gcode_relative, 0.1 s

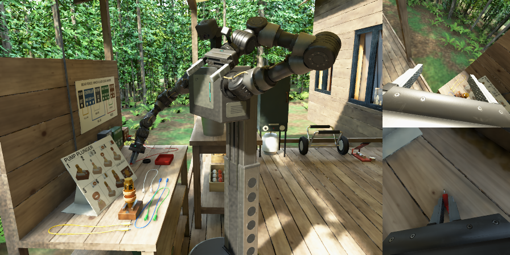R 421 -499 836, 48 26 -84, 48 -88 0, 11. L 390 471 1438, 86 11 -50, 21 -97 15, 110. Base. Camera 818 1271 1471, -42 -88 -23, -90 44 -3

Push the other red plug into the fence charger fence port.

T1 G91 G1 X-0.4 Y-1.9 Z9.7 A0.0 B0.0 C-0.2 S0.4
